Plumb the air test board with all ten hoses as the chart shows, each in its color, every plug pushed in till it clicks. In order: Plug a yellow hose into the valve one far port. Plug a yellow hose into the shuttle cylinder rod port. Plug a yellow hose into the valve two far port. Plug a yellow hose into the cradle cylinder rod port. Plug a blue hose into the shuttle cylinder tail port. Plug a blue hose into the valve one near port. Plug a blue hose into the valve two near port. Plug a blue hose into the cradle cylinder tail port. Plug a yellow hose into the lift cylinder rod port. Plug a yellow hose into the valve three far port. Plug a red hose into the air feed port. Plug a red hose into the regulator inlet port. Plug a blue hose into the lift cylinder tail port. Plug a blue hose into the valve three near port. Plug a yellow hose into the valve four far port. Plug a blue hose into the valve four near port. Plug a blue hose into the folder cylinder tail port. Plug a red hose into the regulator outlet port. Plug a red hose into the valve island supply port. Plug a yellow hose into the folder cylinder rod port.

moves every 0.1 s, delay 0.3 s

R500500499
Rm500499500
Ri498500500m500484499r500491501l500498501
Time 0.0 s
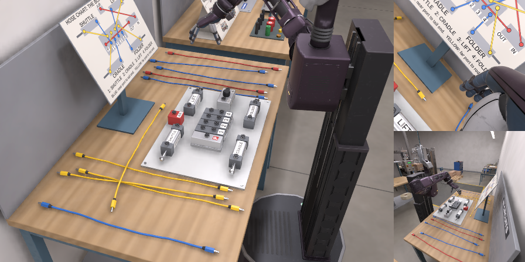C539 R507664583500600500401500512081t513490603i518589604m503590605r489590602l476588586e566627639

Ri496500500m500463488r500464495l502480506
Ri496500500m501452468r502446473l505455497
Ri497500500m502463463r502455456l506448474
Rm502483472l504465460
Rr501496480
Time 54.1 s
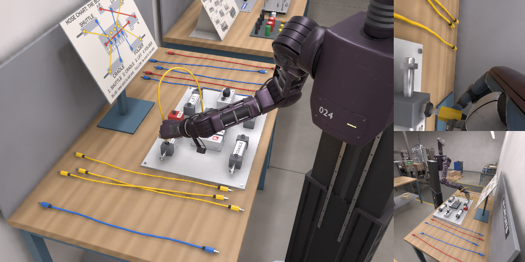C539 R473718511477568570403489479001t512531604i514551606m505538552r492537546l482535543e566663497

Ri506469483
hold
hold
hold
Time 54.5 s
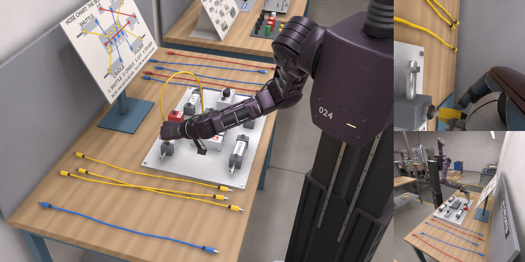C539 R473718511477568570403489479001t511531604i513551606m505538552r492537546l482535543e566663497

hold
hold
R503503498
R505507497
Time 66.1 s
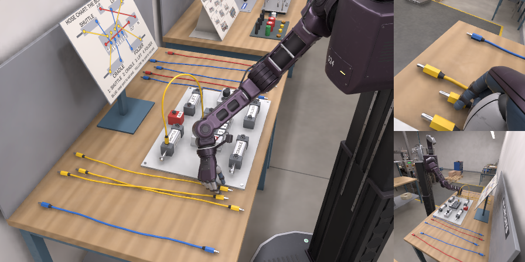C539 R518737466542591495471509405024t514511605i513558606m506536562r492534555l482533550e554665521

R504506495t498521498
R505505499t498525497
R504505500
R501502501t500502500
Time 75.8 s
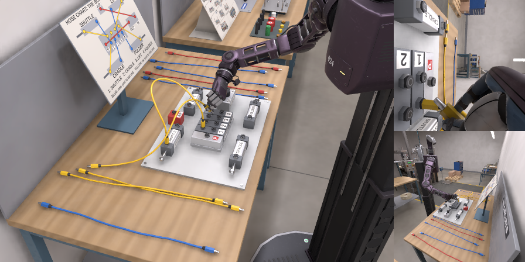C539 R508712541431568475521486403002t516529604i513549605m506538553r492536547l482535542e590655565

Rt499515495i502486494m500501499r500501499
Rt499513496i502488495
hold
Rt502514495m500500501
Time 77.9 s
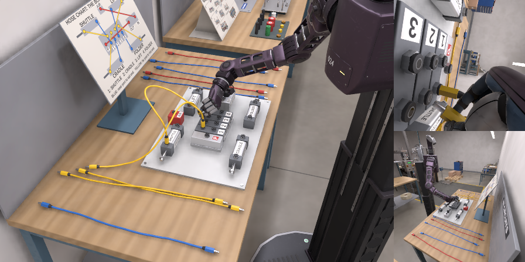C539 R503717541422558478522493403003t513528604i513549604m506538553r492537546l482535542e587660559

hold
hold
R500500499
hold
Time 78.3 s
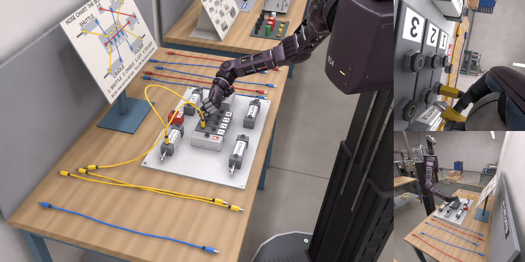C539 R503717541422558478522493403003t513528604i513549604m506538553r492537546l482535542e587660559

R501501498
R503501498
R503502498
R503503499
R502504499
R502504499
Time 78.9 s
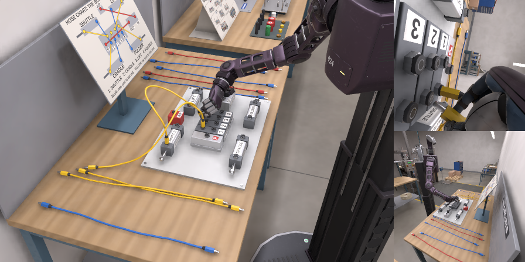C539 R504717541422558478522493403003t513528604i513549604m506538553r492537546l482535542e588660559

R502503499
hold
R503500499
R505500499t505515495i503486495
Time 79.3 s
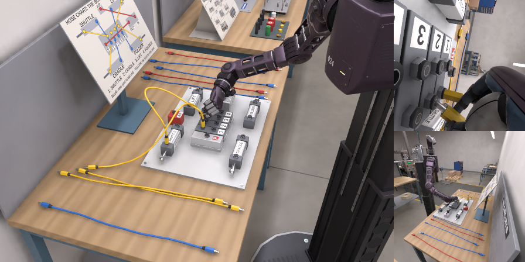C539 R505719541422558478522493403003t513528604i513549604m506538553r492537546l482535542e588661558

R507500499t505519493i503483493
R508500499t506522491i504480490
R507501500t507524489i504477488
Rt507527487i506475486
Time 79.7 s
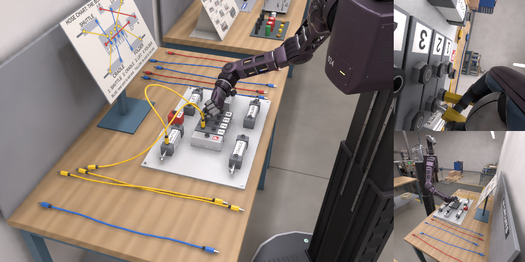C539 R506719541422558478522493403003t512528604i514549605m506538553r492537546l482535542e589661559

Rt507529485i506473484
Rt507529486
hold
hold
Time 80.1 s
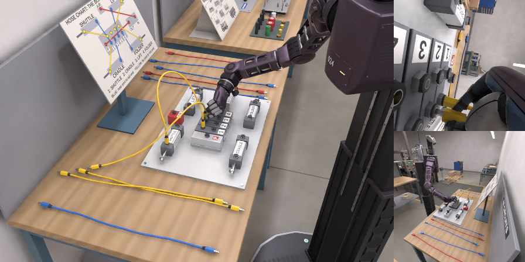C539 R508719541422558478522493403002t512529604i513549604m506538553r492537546l482535542e591660559

hold
hold
R502504501
R502507502
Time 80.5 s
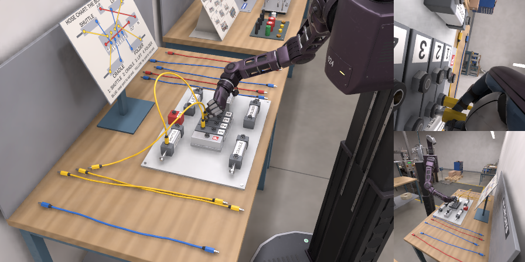C539 R508719541422558478522493403002t512529604i513549604m506538553r492537546l482535542e591660559

R502510502
R501511501
R501513501e494507490
R500513501e494511485
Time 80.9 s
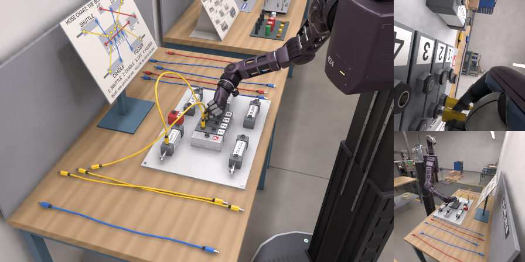C539 R508720542421558478522493403002t512529604i513549604m506538553r492537546l482535542e590661558

Re496509487
R500508500t509526487
hold
hold
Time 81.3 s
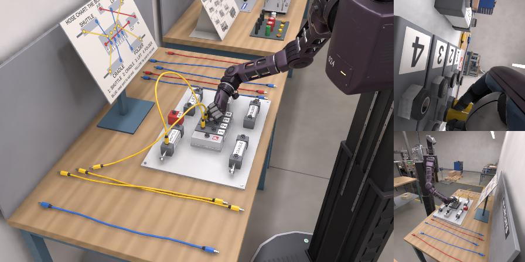C539 R509723542421557478522493403001t510531603i513550605m506538553r492537546l482535542e588664554

R500504499t506514495i503484494
R500501498t500499500i500499500
R499500499t500498500i500502500
R499500499t500496500i500504500
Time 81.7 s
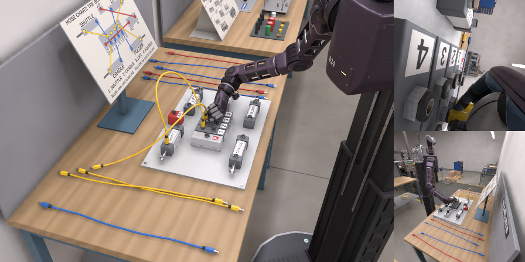C539 R509723542421558478522493403001t509531603i513551605m506538553r492537546l482535542e588664553

Ri500503500
R501498498
R504495499t501496500m500499501r500499501l500499501
R508492501t502497501m500499504r500497503l500499503
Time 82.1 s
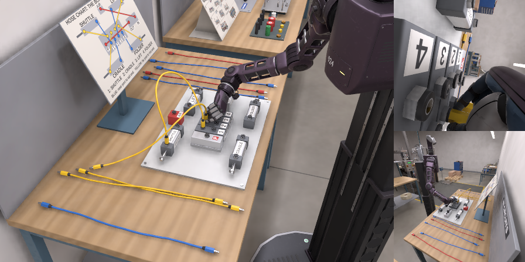C539 R508723542422558478522493403007t509527604i513554605m506538553r492537546l482535542e589664554

R511488503t503497501m500500505r500499503l501497504
R513484503m499500505r500499506l501499505
R515477502i500501500r500499505l500499502
R518470502500500498500r500500503l500500502
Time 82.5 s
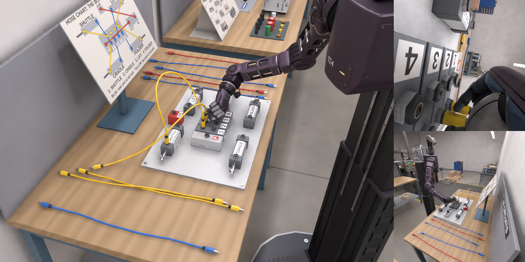C539 R511720543422559478522493403010t511523604i513555605m506537556r492535549l482534545e593663555

R519461502501500492500m500500502r500500502e527476525
R518454502501500487500r500500502l501499502e521467532
R513449500501500484500m500500502l500500501e511461534
R506446499502500483500l500500502e500459533
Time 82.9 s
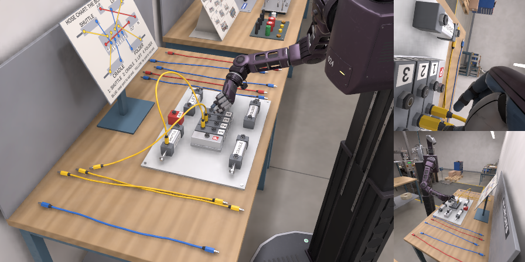C539 R518709544425562479521493403012t512523605i513556605m505537559r492534553l482533548e604657562

R499445497502500483500m500500501e488459532
R493446497502499483500m500500501e479460529
R489447497502499483500e471462524
R487447497502500483500e467462520
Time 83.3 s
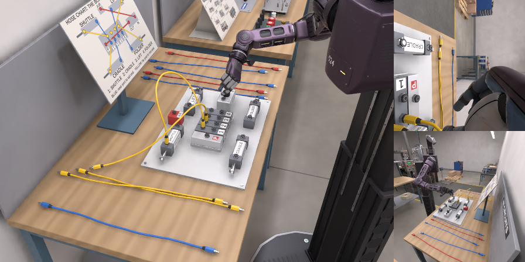C539 R522688544441578482519491402012t512523605i513556605m505537561r492534555l482533550e606641575

R487454496502500484500m500499501e466467514
R488461496501500487500e471471510
R492477498500500493500
hold
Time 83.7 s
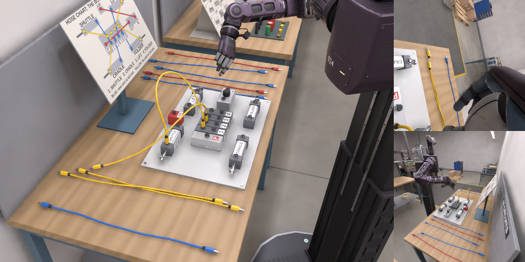C539 R518668544461590484517490402012t512523605i513556605m505537562r492534555l482533550e593626584

R500499499
hold
hold
hold
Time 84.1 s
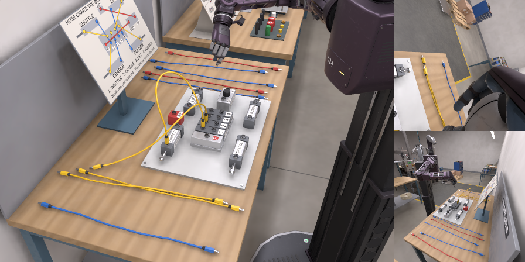C539 R517662544466593484516489402011t512523605i513556605m505536562r492534555l482533550e589622585

hold
R499500498
hold
hold
R500500499
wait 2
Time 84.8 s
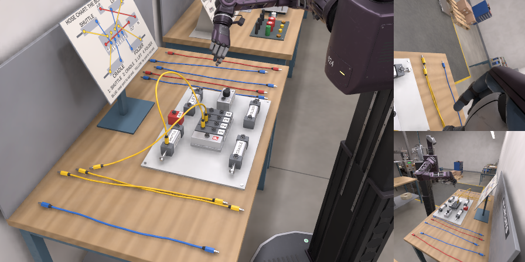C539 R516662543466593484516489402011t512523605i513556605m505536562r492534555l482533550e589621585

B502500503
B506501513
B512503528
B519505542
B524506554
B529507564
B531508570
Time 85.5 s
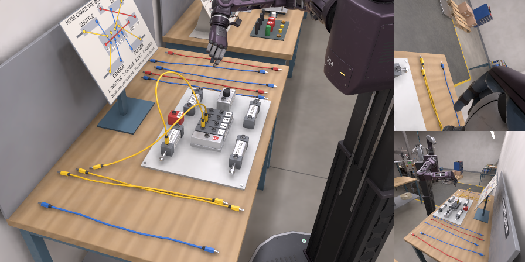C539 R510662537467593482522489403011t512523605i513556605m505536562r492534555l482533550e576621580

B533509573
B533509574
B531509571
B528508564
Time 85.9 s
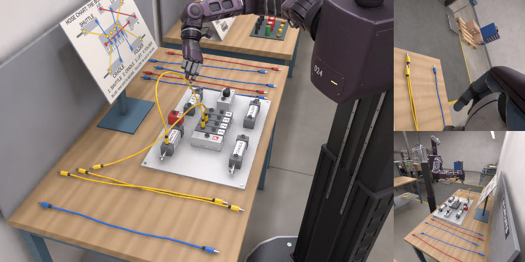C539 R488662508471593476540489409011t512523605i513556605m505536562r492534555l482533550e545621563

B524506554
B519505543
B513503530
B507501515
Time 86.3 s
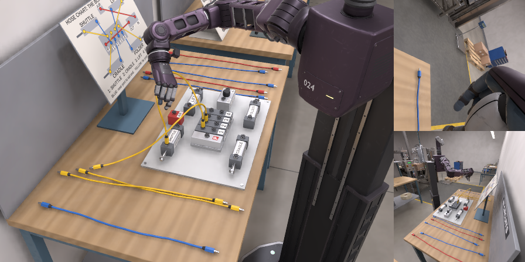C539 R473662474477593471557489419011t512523605i513556605m505536562r492534555l482533550e518621541

hold
hold
hold
hold
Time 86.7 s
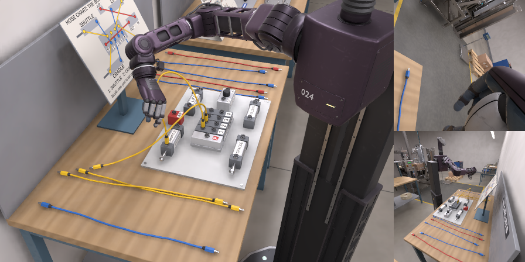C539 R469662460479593469563489424011t512523605i513556605m505536562r492534555l482533550e511622533

hold
hold
hold
hold
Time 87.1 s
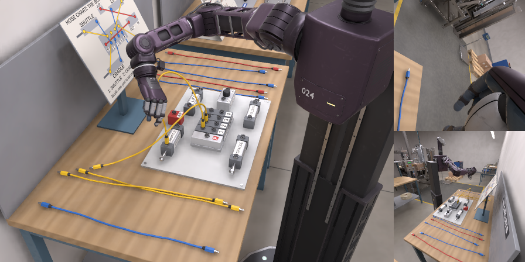C539 R469662461479593469563489423011t512523605i513556605m505536562r492534555l482533550e511621534

R501500499
R501505499e500506500
R501513499e500513500
R500520499e500520500
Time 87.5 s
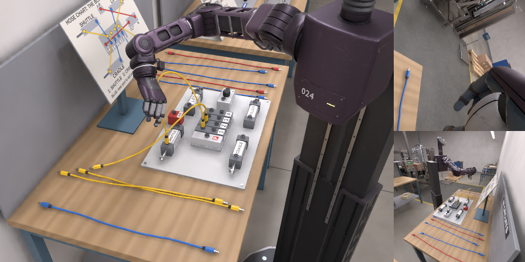C539 R469662461479593469563489423011t512523605i513556605m505536562r492534555l482533550e511621534

R500526499e500523499
R500526499e500522499
R501521499e500520500
R501520499e500521500
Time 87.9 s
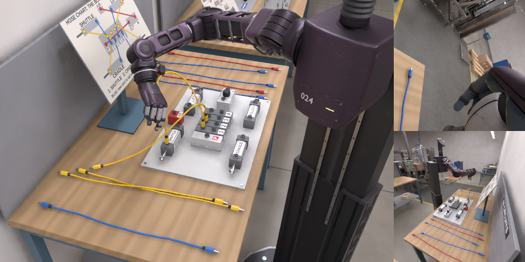C539 R469668461479593469563489423011t512523605i513556605m505536562r492534555l482533550e511628534

R501520498e500522500
R501521499e500521500
R501521499e500521500
R501520499e500521500
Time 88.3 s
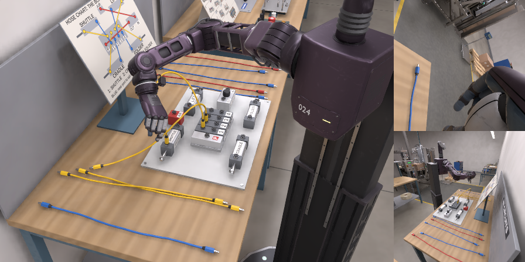C539 R469678461479593469563489423011t512523605i513556605m505536562r492534555l482533550e511637534

R500517499e500521500
R500512499e500519500
hold
R501501499
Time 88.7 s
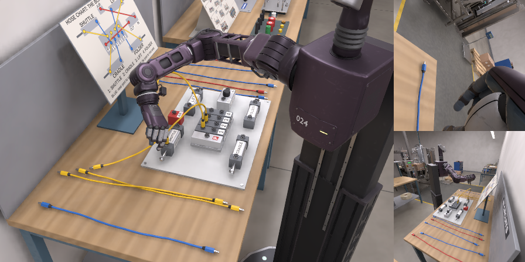C539 R469686461479593469563489423011t512523605i513556605m505536562r492534555l482533550e511645534

hold
hold
hold
R500485498501500499500
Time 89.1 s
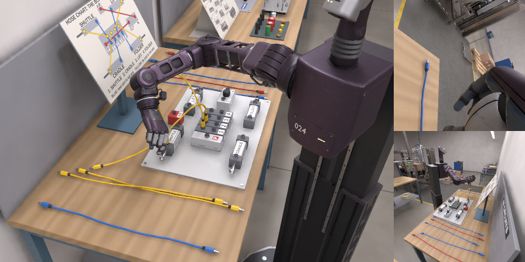C539 R469688461479593469563489423011t512523605i513556605m505536562r492534555l482533550e511648534

R499467498502500497500e492484500
R495453494504500494500e481470495
R491450490507500492500
R486454486507500492500
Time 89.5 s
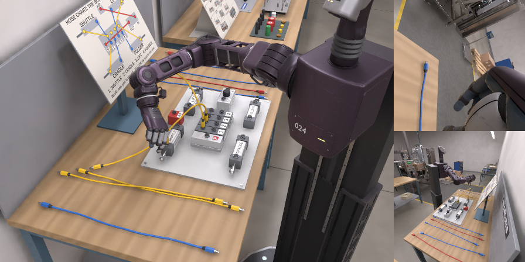C539 R469682461480593470563489423011t512523605i513556605m505536562r492534555l482533550e510645534

R485462486506500493500
R490478491
R497491496
hold
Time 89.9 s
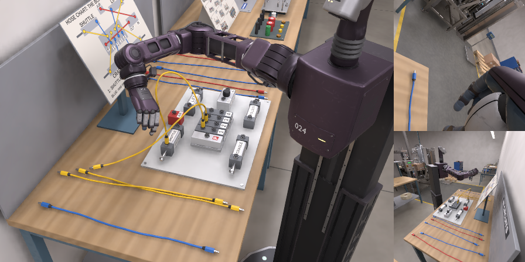C539 R464664457491597478562488422011t512523605i513556605m505536562r492534555l482533550e499631528

hold
hold
hold
B500500499
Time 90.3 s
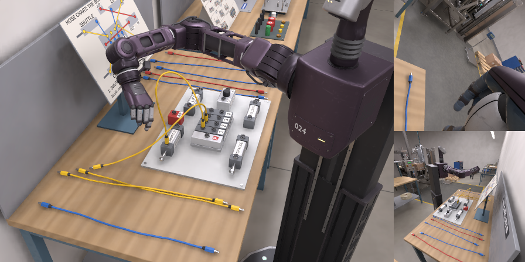C539 R463662457492597479562488422011t512523605i513556605m505536562r492534555l482533550e498629526

B502498490
R501500500 B505494473
B507490455
B509488444
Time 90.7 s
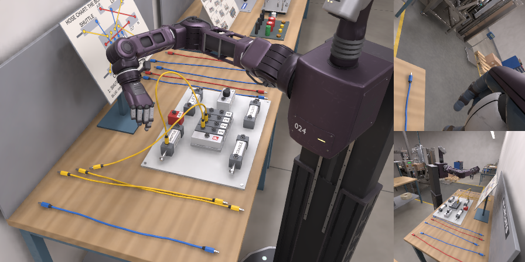C539 R463662458491597479561489421011t512523605i513556605m505536562r492534555l482533550e498629527

B510487439
B509488442
B508490451
B505494468
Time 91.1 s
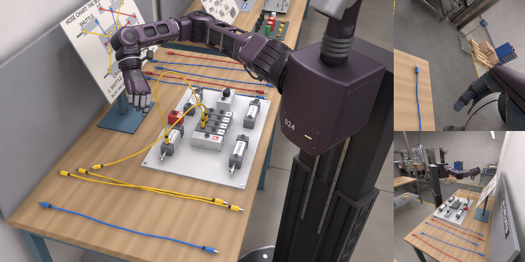C539 R459662479488597480548488413011t512523605i513556605m505536562r492534555l482533550e505629542

B502497486
hold
hold
hold
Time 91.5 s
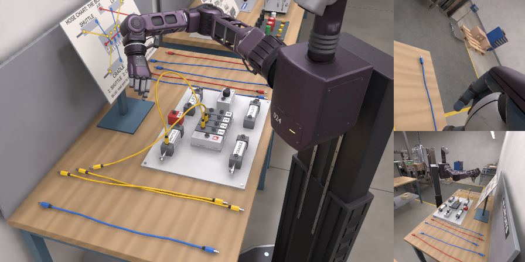C539 R458662494486597482539488409011t512523605i513556605m505536562r492534555l482533550e510629552

hold
B499499502
B493494512
B483485528
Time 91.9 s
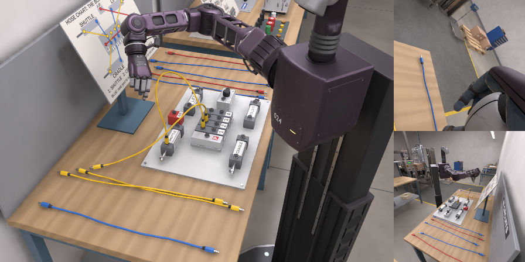C539 R459662493486597482539488409011t512523605i513556605m505536562r492534555l482533550e510629551

B472475545
B466469557
B464466561
B467469556
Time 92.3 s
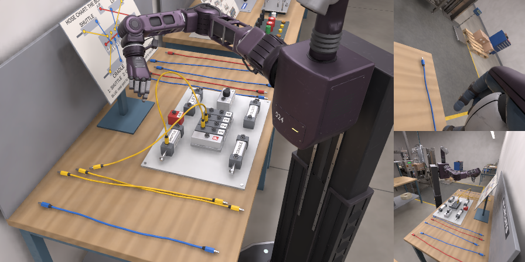C539 R459662491488597481546489412011t512523605i513556605m505536562r492534555l482533550e507630554

B473476544
B483485529
hold
hold
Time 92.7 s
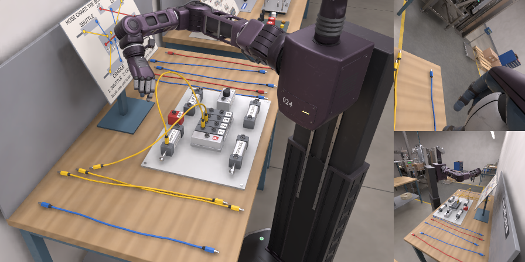C539 R461662490491597479560488421011t512523605i513556605m505536562r492534555l482533550e498629558

hold
hold
hold
hold
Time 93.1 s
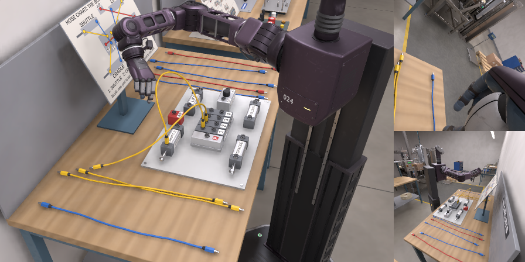C539 R461662488491597479561489422011t512523605i513556605m505536562r492534555l482533550e496629558

hold
hold
hold
B501498492
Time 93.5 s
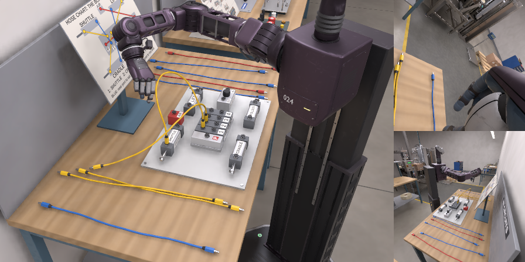C539 R461662489491597479561488422011t512523605i513556605m505536562r492534555l482533550e496629558

B504495476
B507492459
B508489446
B509487440
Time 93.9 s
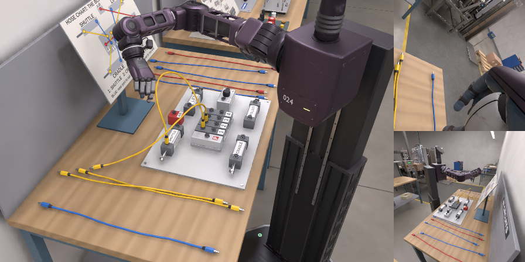C539 R461662492491597479559489420011t512523605i513556605m505536562r492534555l482533550e498629561

B509488442
B507490450
B505493466
B502497485
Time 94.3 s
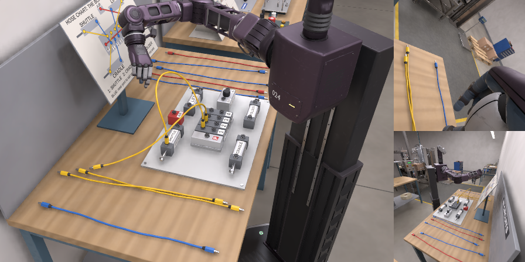C539 R457662516488597481545488411011t512523605i513556605m505536562r492534555l482533550e506629577

hold
hold
hold
hold
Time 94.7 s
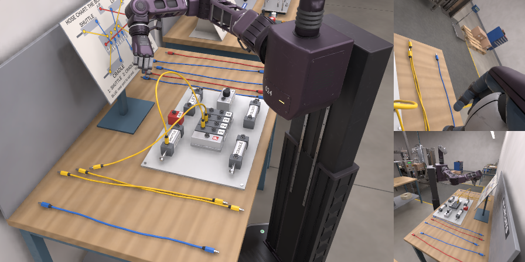C539 R458662524486597482539488409011t512523605i513556605m505536562r492534555l482533550e509629583

hold
hold
hold
R501499497498505502500t501498500i500502500
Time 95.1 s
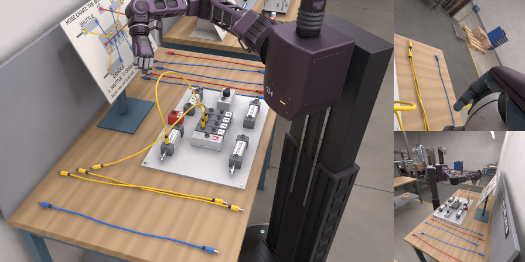C539 R458662524486597482539488409011t512523605i513556605m505536562r492534555l482533550e509629583

R502499494496512503500
R503499491493518504500
R503500487491521505500t500499500
R503500482488525505500
